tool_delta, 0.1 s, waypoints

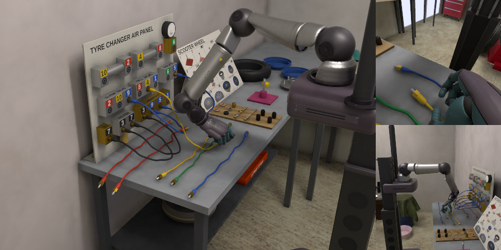R 133 787 1452, 16 89 42, 93 1 -37, 11, tips 17 28 106, 17 65 108, 6 43 74, -10 40 66, -22 39 60. Base. Camera 1616, 0 45 89, 100 -1 0

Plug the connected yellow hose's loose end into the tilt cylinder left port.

R501500499499502501501t499500500i500500500m500500500r500500500l500500500 B500500500
